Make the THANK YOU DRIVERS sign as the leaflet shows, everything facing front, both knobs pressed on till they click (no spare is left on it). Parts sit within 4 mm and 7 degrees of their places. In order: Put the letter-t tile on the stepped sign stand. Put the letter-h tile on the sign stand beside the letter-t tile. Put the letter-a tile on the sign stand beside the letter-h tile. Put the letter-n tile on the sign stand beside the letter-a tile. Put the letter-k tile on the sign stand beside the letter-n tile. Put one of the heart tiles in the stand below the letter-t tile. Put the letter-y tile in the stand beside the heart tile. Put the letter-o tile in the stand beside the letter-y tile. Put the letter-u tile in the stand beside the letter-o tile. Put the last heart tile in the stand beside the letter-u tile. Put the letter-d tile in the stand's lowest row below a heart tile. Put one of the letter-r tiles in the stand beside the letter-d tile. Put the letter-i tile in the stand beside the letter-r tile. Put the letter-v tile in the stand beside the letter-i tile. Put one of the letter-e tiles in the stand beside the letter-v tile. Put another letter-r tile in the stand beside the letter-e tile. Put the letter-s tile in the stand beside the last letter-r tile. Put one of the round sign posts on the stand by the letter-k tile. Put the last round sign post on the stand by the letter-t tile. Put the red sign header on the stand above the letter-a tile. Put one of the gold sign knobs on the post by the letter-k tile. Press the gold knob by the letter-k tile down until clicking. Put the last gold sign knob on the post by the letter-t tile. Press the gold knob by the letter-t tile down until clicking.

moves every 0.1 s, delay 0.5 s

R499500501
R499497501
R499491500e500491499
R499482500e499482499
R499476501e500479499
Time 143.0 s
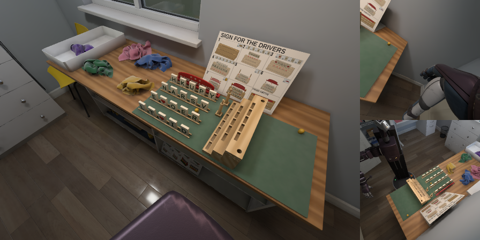C554 R623585238500600500580500560081t513490603i518589604m503590605r489590602l476588586e591546158 E552553

R499473501e500479500
R499475501e500478499
R499476500e499477499
R499480500e499480499
R499484501e500484499
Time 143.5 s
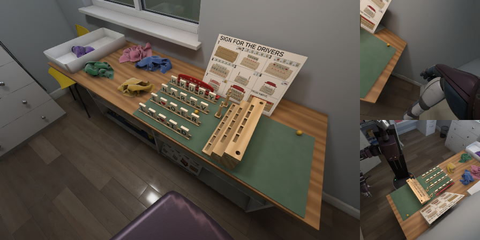C554 R623584238500600500580500560081t513490603i518589604m503590605r489590602l476588586e591546158 E552553

R499484501e500482499
R499486501e499481498
hold
hold
hold
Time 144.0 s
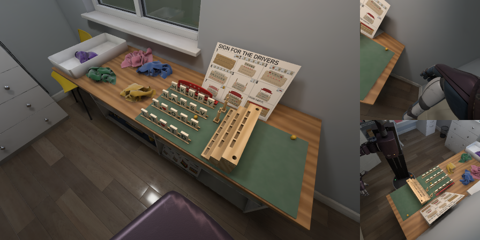C554 R624582238500600500580500560081t513490603i518589604m503590605r489590602l476588586e591545158 E552553

hold
hold
hold
B502502505
B505506514
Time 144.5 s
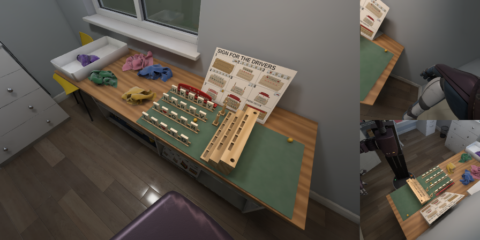C554 R623584238500600500580500560081t513490603i518589604m503590605r489590602l476588586e591545158 E552553

B509511524
B513516534
B517520543
B520524551
B522528559
B524531565
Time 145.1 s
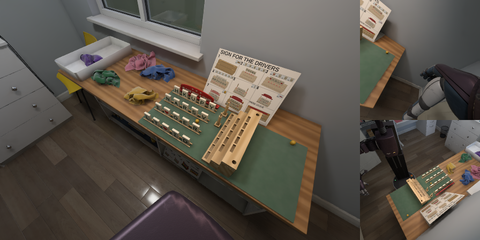C553 R623584239500600501580500560081t513490603i518589604m503590605r489590602l476588586e590545158 E552553

B526533571
B527535575
B528537578
B528537579
B529537580
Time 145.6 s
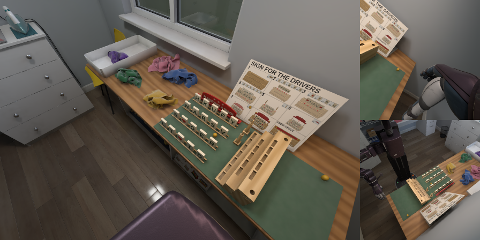C553 R623584239500600500580500560081t513490603i518589604m503590605r489590602l476588586e589545154 E552553

B529537579
B528537577
B527536574
B525532568
B523530564
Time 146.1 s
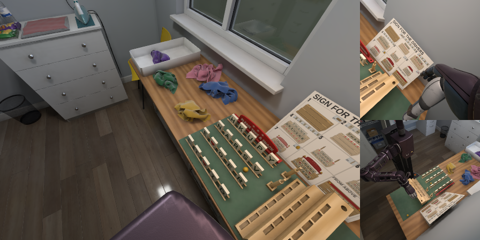C554 R623584239500600500580500560081t513490603i518589604m503590605r489590602l476588586e588545152 E552553

B521526558
B518522549
B515518540
B512514531
B508510521
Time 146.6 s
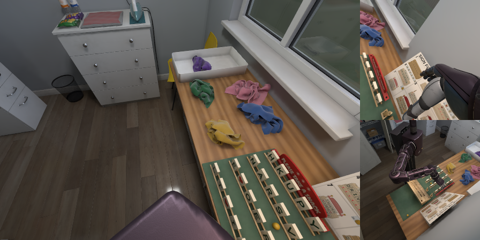C554 R623584238500600500580500560081t513490603i518589604m503590605r489590602l476588586e591545157 E552553

B504505511
R498499499
hold
hold
hold
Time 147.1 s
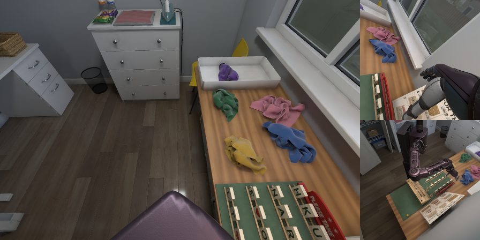C554 R623584238500600500580500560081t513490603i518589604m503590605r489590602l476588586e590545156 E552553

hold
E494501
E475503
E447507
E415511
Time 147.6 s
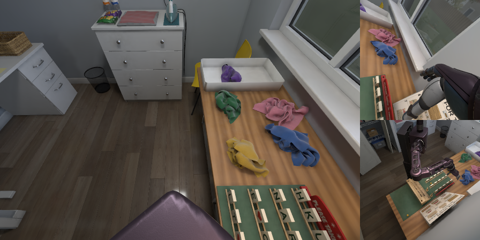C553 R624584238500600500580500560081t513490603i518589604m503590605r489590602l476588586e591545158 E552553

E386515
E363518
E348520
E343520
E346520
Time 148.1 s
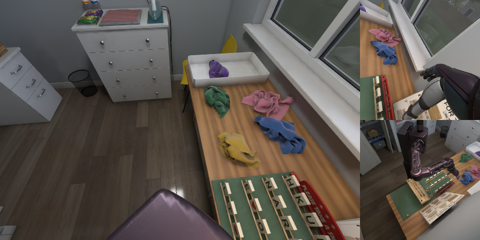C555 R621584255500600500571500570081t513490603i518589604m503590605r489590602l476588586e599545171 E545554

E358519
E380516
E408512
E442507
hold
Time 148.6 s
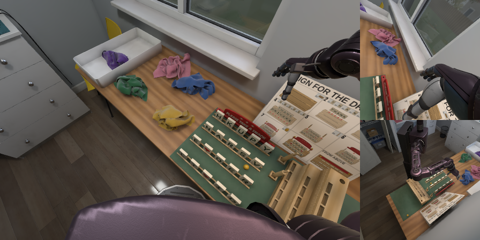C560 R569582334500600500503500600081t513490603i518589604m503590605r489590602l476588586e611542259 E501560

hold
hold
hold
hold
hold
